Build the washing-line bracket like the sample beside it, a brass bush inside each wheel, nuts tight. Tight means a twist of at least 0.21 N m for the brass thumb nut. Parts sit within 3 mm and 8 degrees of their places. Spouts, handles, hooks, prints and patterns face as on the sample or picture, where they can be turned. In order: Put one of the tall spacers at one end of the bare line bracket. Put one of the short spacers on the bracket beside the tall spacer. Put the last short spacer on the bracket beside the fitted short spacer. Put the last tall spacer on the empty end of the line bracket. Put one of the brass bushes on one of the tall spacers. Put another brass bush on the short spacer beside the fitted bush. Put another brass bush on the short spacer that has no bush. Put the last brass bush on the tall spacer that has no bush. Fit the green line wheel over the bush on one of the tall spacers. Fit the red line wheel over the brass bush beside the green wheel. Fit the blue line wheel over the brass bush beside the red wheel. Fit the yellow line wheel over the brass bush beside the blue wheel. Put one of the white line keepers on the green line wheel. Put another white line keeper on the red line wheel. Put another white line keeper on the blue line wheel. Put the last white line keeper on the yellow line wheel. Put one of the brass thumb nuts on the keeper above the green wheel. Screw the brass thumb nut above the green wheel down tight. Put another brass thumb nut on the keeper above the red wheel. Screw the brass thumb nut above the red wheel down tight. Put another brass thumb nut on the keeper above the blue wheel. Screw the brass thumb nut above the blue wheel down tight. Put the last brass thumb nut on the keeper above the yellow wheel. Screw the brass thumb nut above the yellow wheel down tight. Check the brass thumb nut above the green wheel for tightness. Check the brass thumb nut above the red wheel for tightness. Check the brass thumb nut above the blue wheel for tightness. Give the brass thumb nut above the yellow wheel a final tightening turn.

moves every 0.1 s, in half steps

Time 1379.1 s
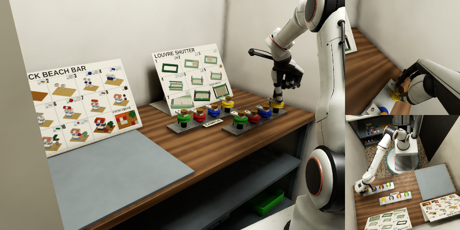C524 R621603531501600500566499575000t505551677i538578678m509563598r486560588l469557580e592505405

Rt510507499
Rt512506499i495495497
Rt512507498i493495497
Rt513508498i492494497
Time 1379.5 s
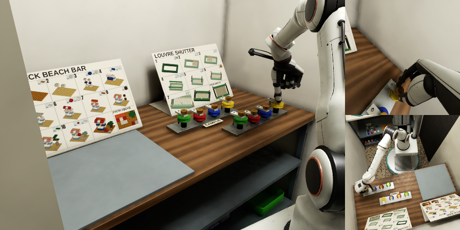C524 R621603531501600500566499575004t509547678i534582679m509563598r486560588l469557580e592505405

Rt513509497i493493497
Rt512510497i494492497
Rt510511497i495491497
Rt508511497
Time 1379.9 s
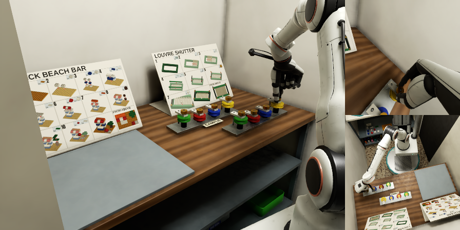C524 R621603531501600500566499575009t519544678i524586679m509563598r486560588l469557580e592505405

Rt502497500i498503500
Rt501495500i500506500
Rt499495500i502505500
Rt492498500i508502500
